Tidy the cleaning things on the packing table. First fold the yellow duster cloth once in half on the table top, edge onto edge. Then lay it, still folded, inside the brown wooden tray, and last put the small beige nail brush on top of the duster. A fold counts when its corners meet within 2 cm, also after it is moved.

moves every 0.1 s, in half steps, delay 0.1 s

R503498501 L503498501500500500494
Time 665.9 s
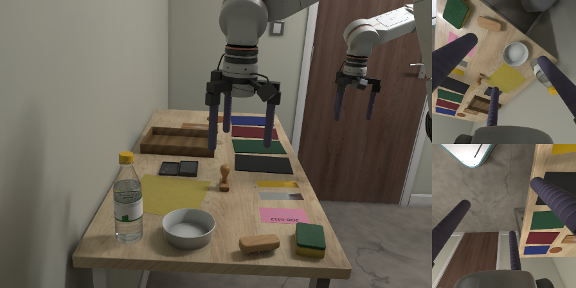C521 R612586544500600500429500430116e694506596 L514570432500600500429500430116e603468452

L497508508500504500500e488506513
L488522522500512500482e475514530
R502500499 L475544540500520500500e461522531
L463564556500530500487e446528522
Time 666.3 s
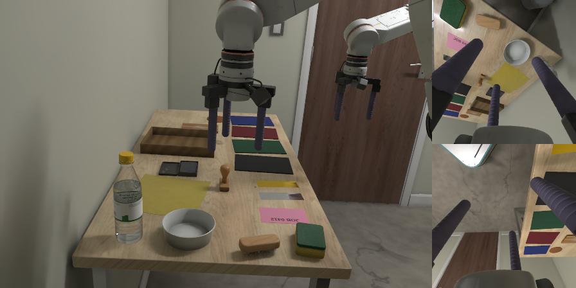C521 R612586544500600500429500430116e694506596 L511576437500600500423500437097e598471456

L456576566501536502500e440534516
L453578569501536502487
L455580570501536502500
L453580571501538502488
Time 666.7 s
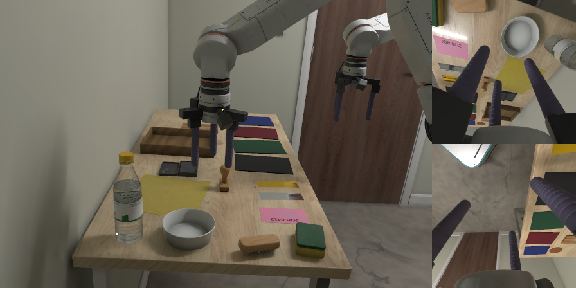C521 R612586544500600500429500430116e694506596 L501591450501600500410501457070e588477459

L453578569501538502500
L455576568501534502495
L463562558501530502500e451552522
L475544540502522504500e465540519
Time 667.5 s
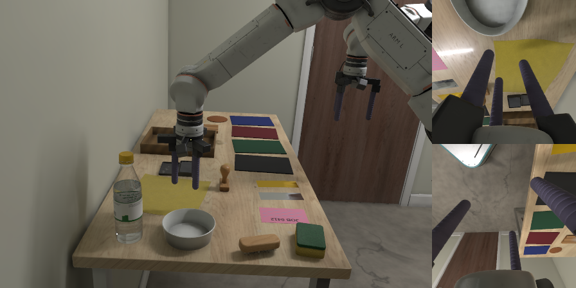C521 R612586544500600500429500430116e694505596 L488614469500600500400500491053e569493464

hold
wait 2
L504494500
hold
hold
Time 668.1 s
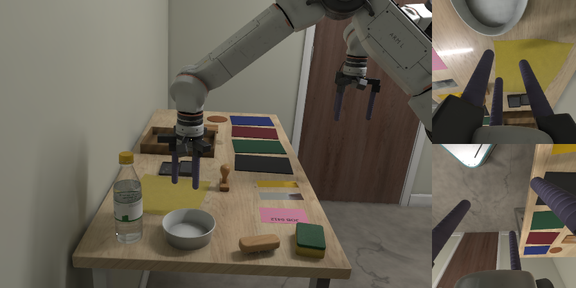C521 R612586544500600500429500430116e694506596 L488614470500600500400500491053e570493464

hold
L505522502
L506546504500502500500
L504566505
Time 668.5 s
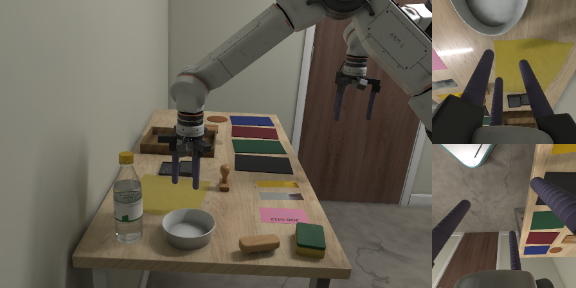C521 R612586544500600500429500430116e694506596 L489617470500600500400500491053e568495465

L505572507
L506564504
L504546500
L503522501e487522510
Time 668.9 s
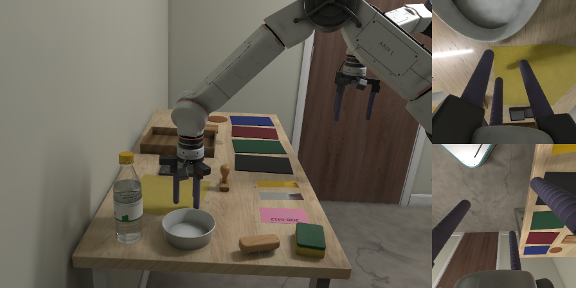C521 R612586544500600500429500430116e694506596 L489632471500600500400500492053e562502466

L502504499500500500500e495512509
Le497506503
hold
hold
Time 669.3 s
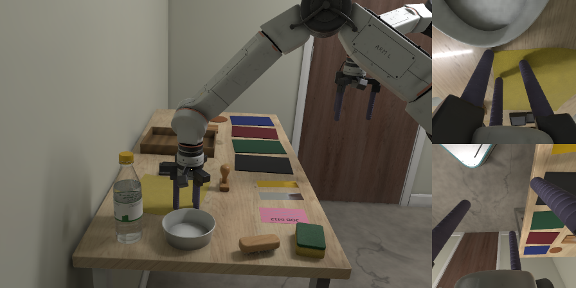C521 R612586544500600500429500430116e694505596 L489634471500600500400500492053e562503467

L503500501
L503502501
L504504498
L504504498
L502502499
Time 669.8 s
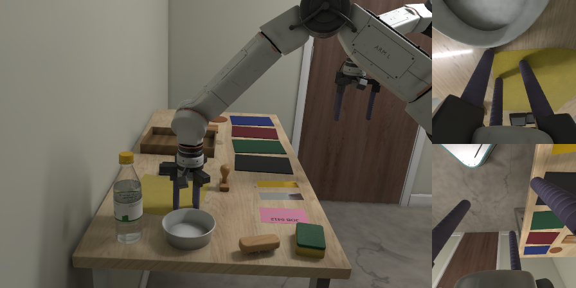C521 R612586544500600500429500430116e694505596 L489635471500600500400500492053e561504467

L503502501
L503502501500498500500
hold
hold
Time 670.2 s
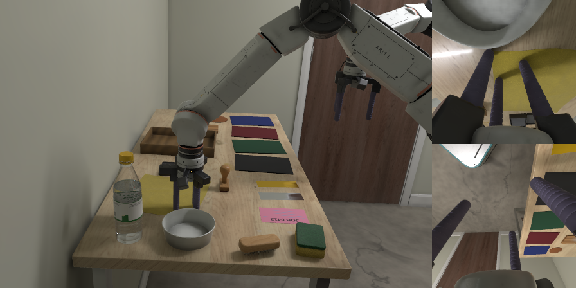C521 R612586544500600500429500430116e694505596 L489635471500600500400500491053e561504467

L502502499500500500490
L501502502
L500502504500500500490
L500502504500500500490
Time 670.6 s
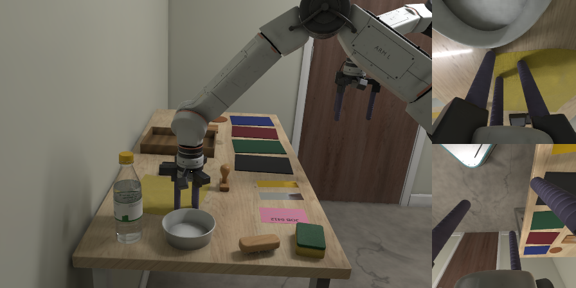C521 R612586544500600500429500430116e694506596 L489635471500600500400500491043e561504467

L500502504500500500490
L501504502500500500490
L500502504500500500490
L500502504500500500490
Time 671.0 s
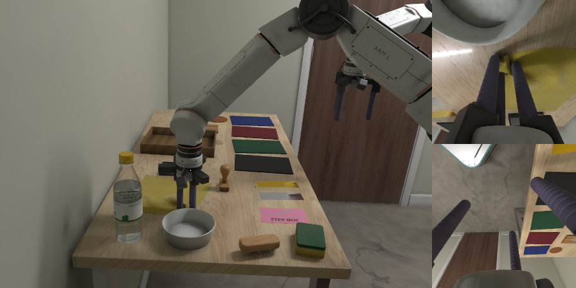C521 R612586544500600500429500430116e694505596 L488635472500600500400500491023e561505467

L500502504500500500490
L501504502500500500494
L500504504501500502494
hold
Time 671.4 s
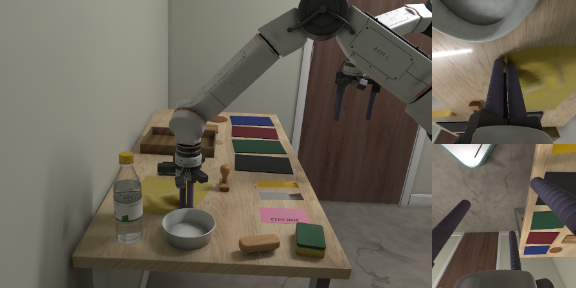C521 R612586544500600500429500430116e694505596 L488635473500600500400500491009e561505467

hold
hold
L505488507488498503500
L506472515476498504500
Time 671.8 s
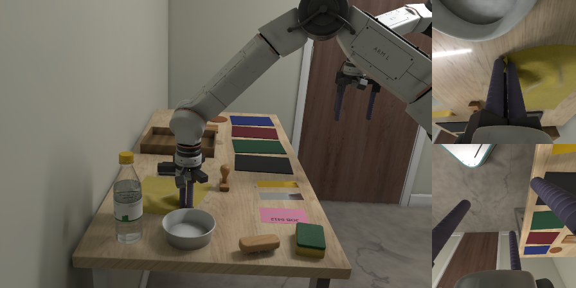C521 R612586544500600500429500430116e694505596 L488635473500600499400500491009e561505467

L507464523472500505500
L511462528472502505500
L513464531470500506500
L513470538470500506500
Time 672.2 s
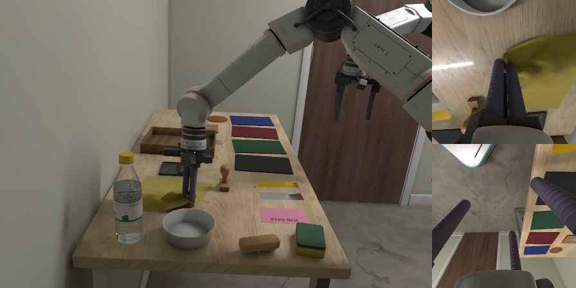C521 R612586544500600500429500430116e694505596 L489627479495597475401493492009e572507488

L516476545471500503500
L515480548471500503500
L516488550472500505500
L518496549472500505500
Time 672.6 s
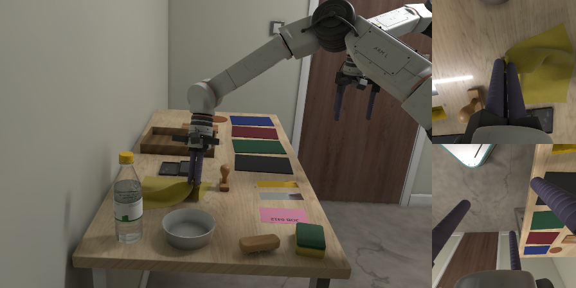C521 R612586544500600500429500430116e694505596 L492624489493590457401489494009e579513500

L516504545472500505500
L514510540474500504500
L511516532474500504500
L509520527472500505500
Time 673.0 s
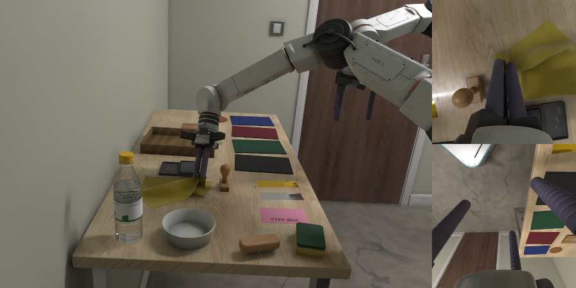C521 R612586545500600500429500430116e694505596 L496626499489577437401484497009e585528512

L508526520472500505500
L508526514474500504500
L504516505484500502500
L502502499
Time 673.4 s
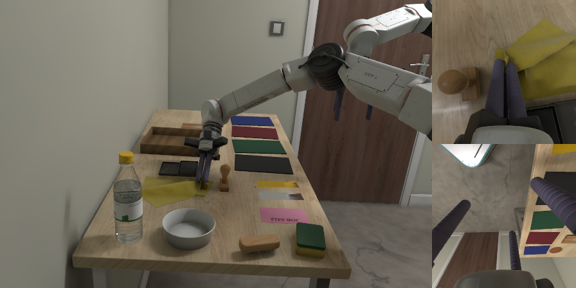C521 R612586545500600500429500430116e694505596 L497631503487565425402481500009e584541515

hold
hold
hold
hold
L499500498
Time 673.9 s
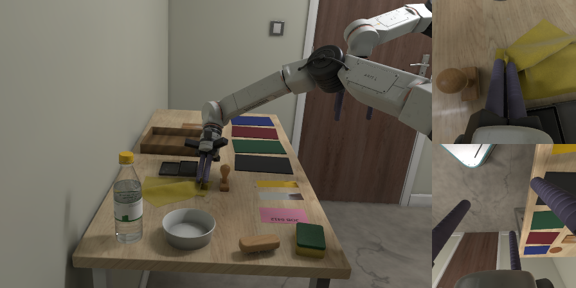C521 R612586544500600500429500430116e694505596 L497631503487564424402480500009e584542515

hold
hold
hold
L503498503
L506498510
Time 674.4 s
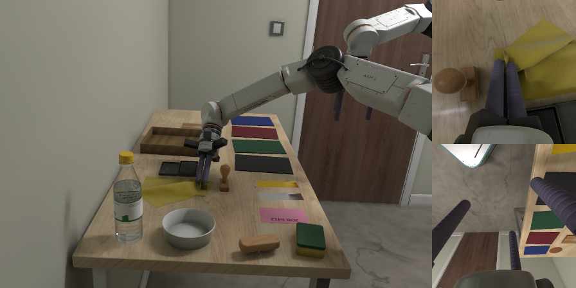C521 R612586544500600500429500430116e694505596 L496631503487564424402480500009e584543515

L507498512
L506496510500500500508
L505494507
L503490501500500500525
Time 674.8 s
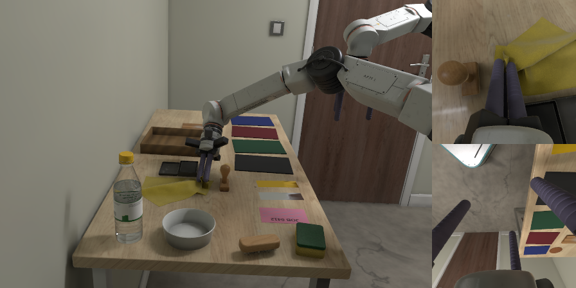C521 R612586545500600500429500430116e694505596 L497631506487564424402480500009e584543515

L502486499
L502486499
L503488503
L505484511
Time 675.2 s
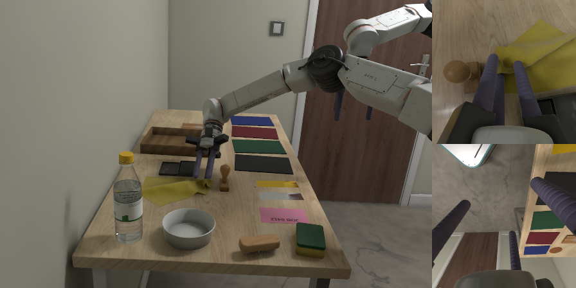C521 R612586544500600500429500430116e694505596 L497629506487564424402480500034e585542515

L506476526e498510501
L508466531e498506501
L507456521e502494499
L502448506503496501508e494478492
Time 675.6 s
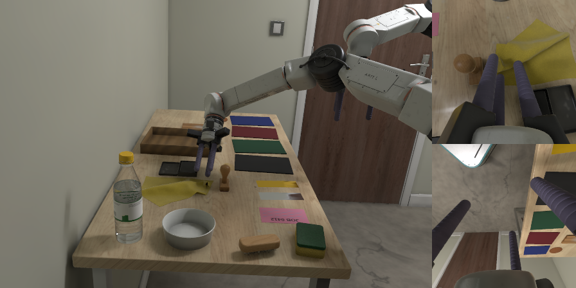C521 R612586545500600500429500430116e694505596 L498624511487564424402480500034e585541516

L500446489509484505500e484468483
L497446477516470513518
L498458473524458516500
L496470474527452517511
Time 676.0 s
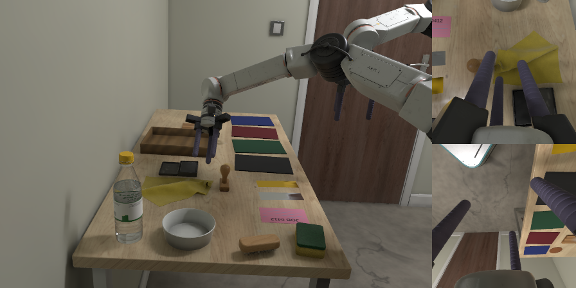C521 R612586545500600500429500430116e694505596 L498613510493569428404476487053e585533513

L494476474527450517500
L494476474527452517511
L494474474527452519500
L494474474527450519510
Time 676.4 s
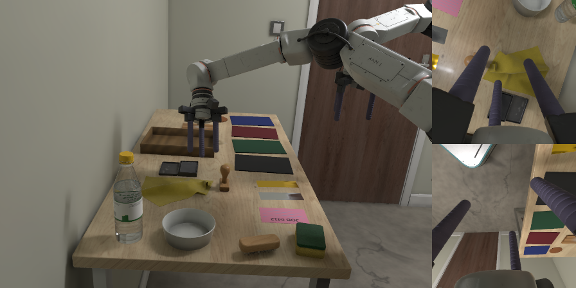C521 R612586544500600500429500430116e694505596 L496606504508584446423470443075e579520504

L494474474527452519500
L492474475527452519510
L491472478527452517500e499462470
L488472477527452517511e502464473
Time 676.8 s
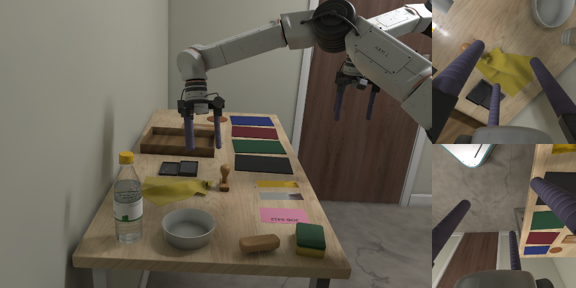C521 R612586544500600500429500430116e694506596 L494601499511594469455477414096e579509497

L488472477527452519500
L488472477527454519508
L489472479525456518500
L491476482521462513500
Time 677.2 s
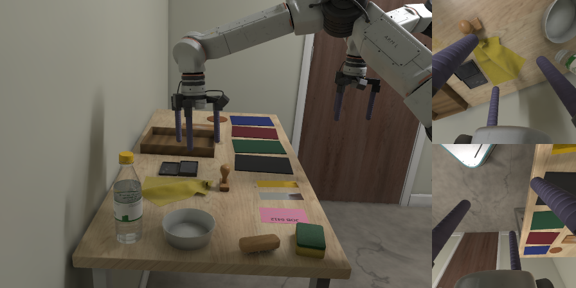C521 R612586544500600500429500430116e694505596 L490595494505600492492493401115e582499490

L495486489512478508500
hold
hold
hold
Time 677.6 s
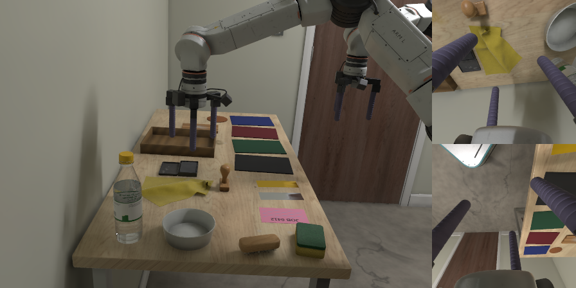C521 R612586544500600500429500430116e694505596 L489593492500600500506500400115e582496489

hold
hold
L504496500
L504496500
L504496500
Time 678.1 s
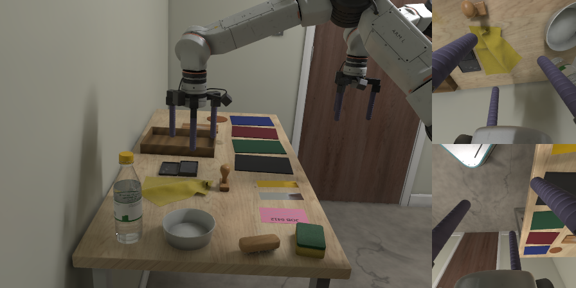C521 R612586544500600500429500430116e694505596 L489593492500600500506500400115e583496489

hold
hold
L494514496500502500492
L481532491500504500476
L469552487500506500500e457544500
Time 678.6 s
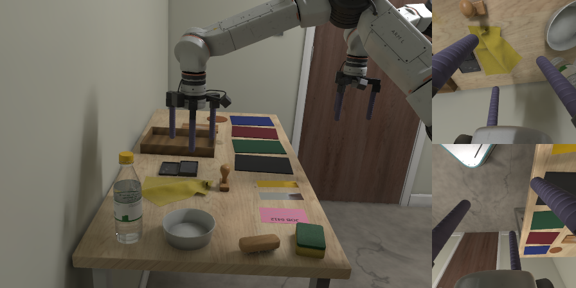C521 R612586544500600500429500430116e694505596 L488595492500600500504500400102e582497489

L458568483500506500484
L454574482501506502500
L454574482501508502483
L456572481501508502500
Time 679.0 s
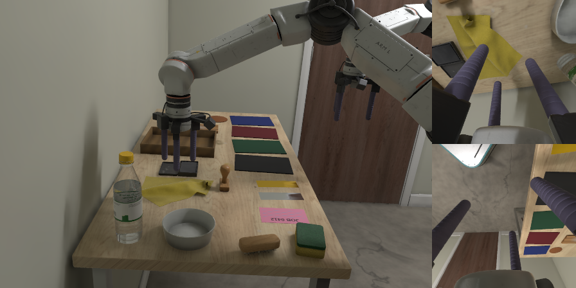C521 R612586544500600500429500430116e694506596 L478611488501600500500500400070e571507487

L458572483501508502494
L469568487e461568494
L482562492499502503500e474556500
L495550498e483540501
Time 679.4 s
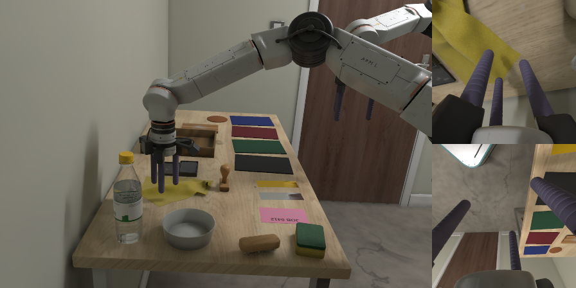C521 R612586544500600500429500430116e694506596 L470627485501600500495500400054e560521484

R504498500 L500536500e488532503
L504520500
hold
hold
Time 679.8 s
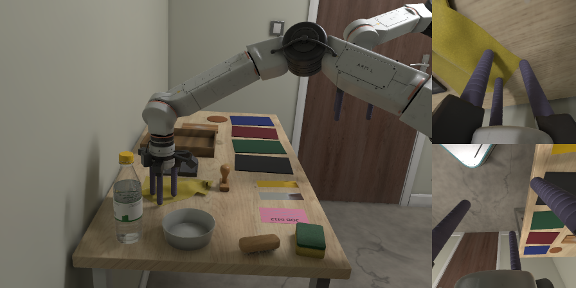C521 R612586544500600500429500430116e694505596 L469634485500600499495499400054e558526484

L502496499
hold
L502500499502502499500
L503502501
L504502500
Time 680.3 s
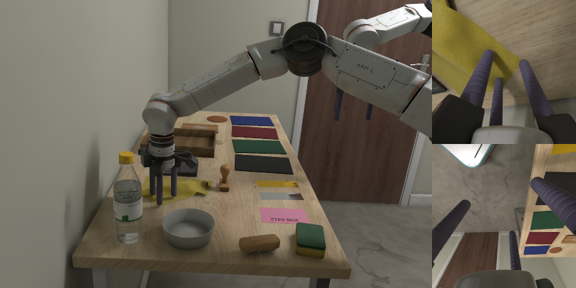C521 R612586544500600500429500430116e694505596 L469635485500600500494500400054e558526483

L504502500
L502502499
L502502499
hold
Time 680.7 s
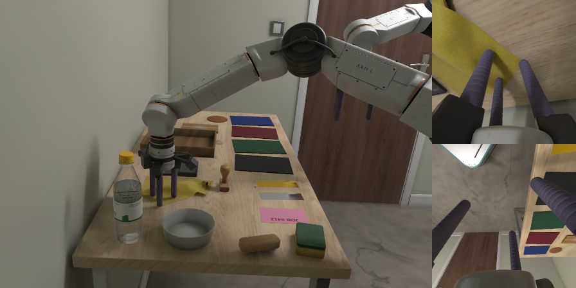C521 R612586544500600500429500430116e694505596 L469635485500600500494500400054e557527483

hold
L504502500501500502490
L506502504
L507502506500500500490
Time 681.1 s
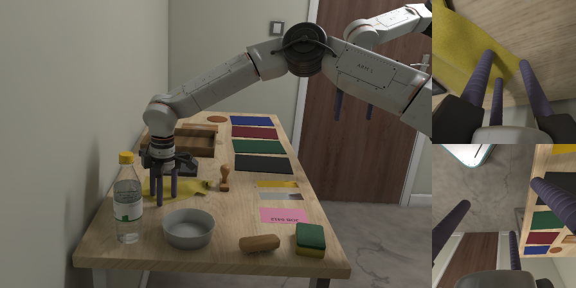C521 R612586544500600500429500430116e694505596 L469635485499600500494500400049e558527484

L507502506500500500490
L509504505502500499490
L509504505502500499490
L509502505500500500490
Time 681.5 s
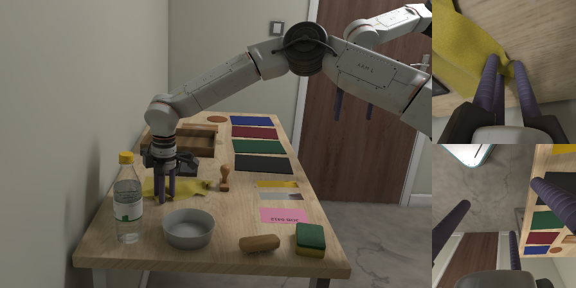C521 R612586544500600500429500430116e694505596 L470635486500600500494500400034e558526484

L509502507500500500490
L507504508500498500490
L507504508
L508502503502500499490
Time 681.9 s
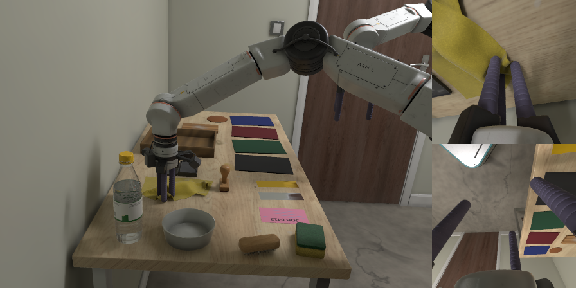C521 R612586544500600500429500430116e694505596 L471635487500600500494500400024e559526485

L505502502502500499490
L503502501500500500493
L504502500500500500493
hold
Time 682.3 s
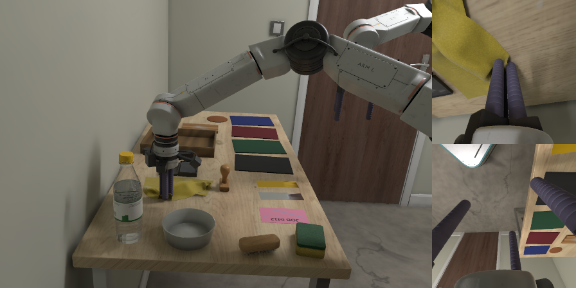C521 R612586544500600500429500430116e694505596 L472635488500600500494500400009e559526485

hold
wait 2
L502490504491508504500
L499476507480516508500
L496466512476518510500
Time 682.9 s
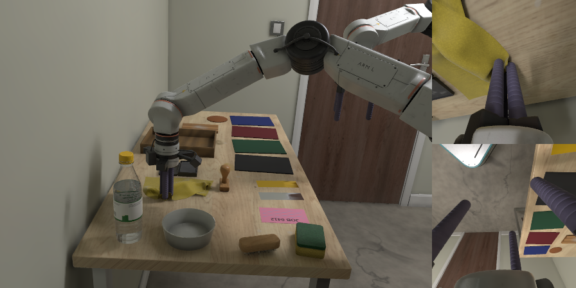C521 R612586544500600500429500430116e694505596 L471634488498600496490495401009e560526487

L497464514475520508500
L493468516475520508500
L489472520476518510500
L488474522476518510500
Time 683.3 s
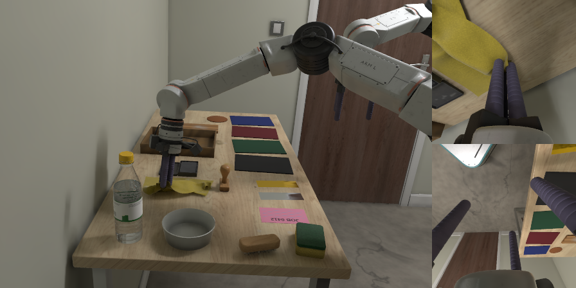C521 R612586544500600500429500430116e694505596 L469627492488596476475474407009e568528498

L487476527473518509500
L486482529475518508500
L484488530476518510500
L485496528476518510500
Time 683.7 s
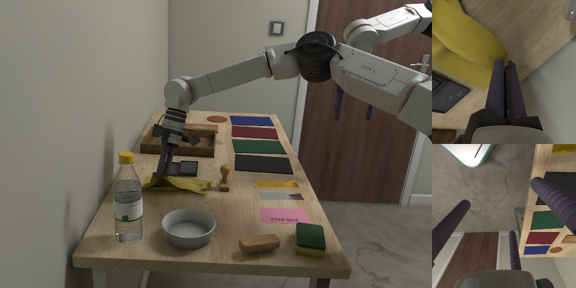C521 R612586544500600500429500430116e694505596 L466623498479590463466457416009e571533503

L487502527476518510500
L488506524476520510500
L489512522476520510500
L492516516476518510500
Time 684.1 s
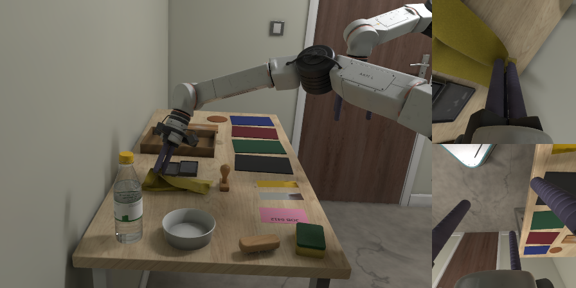C521 R612586544500600500429500430116e694505596 L462625505465579449458438434009e575545509

L493518514476518510500
L496520510476518510500e518560518
L499522507478518509500
L500514504487512505500
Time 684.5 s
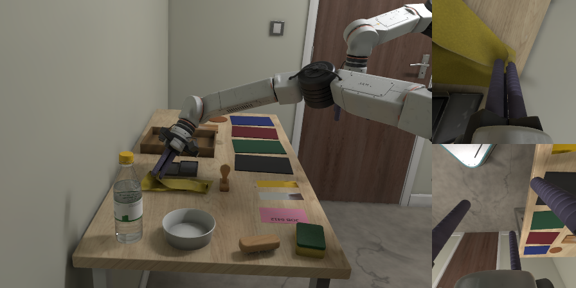C521 R612586544500600500429500430116e694505596 L461630507452566442455425452009e579556513

hold
hold
L503496497
L504496498
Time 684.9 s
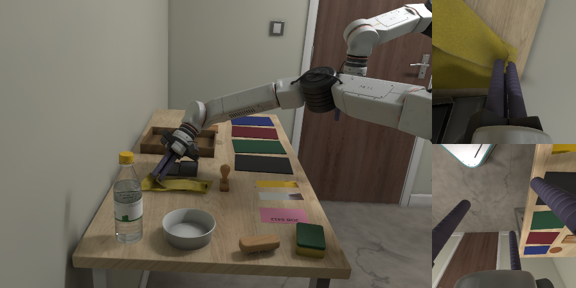C521 R612586544500600500429500430116e694505596 L460631508451565442454424454009e580557513

L505496507
L505496511498500501508
L503494507
L503490501500500500525
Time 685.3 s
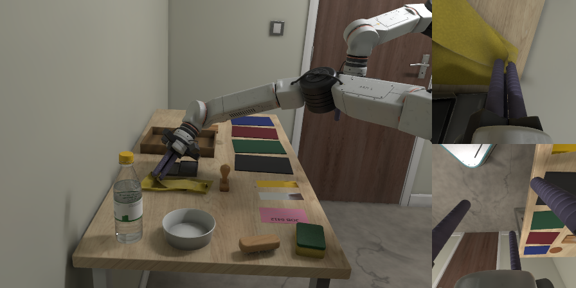C521 R612586544500600500429500430116e694505596 L461631510451564441454423455009e580557513

L504486498
L504486498
L506486504
L510484509
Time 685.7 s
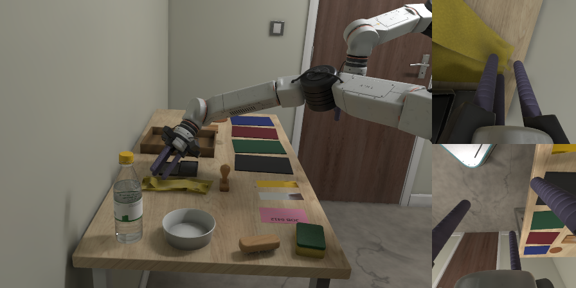C521 R612586544500600500429500430116e694505596 L461628510451564441454424454034e580555514

L518476518
L525466524
L519456516
L510452503502498499511
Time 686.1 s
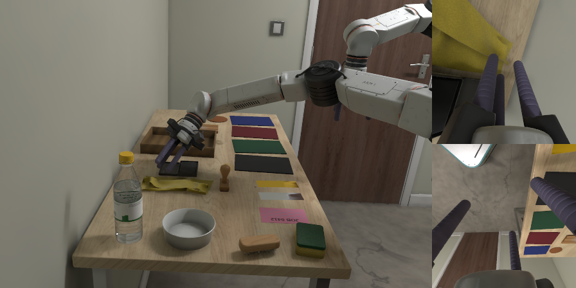C521 R612586545500600500429500430116e694505596 L465621514450564442454423455034e584551516

L513448488512488497500
L523448478525478492522
L531458474535470490500
L536472472539466489515
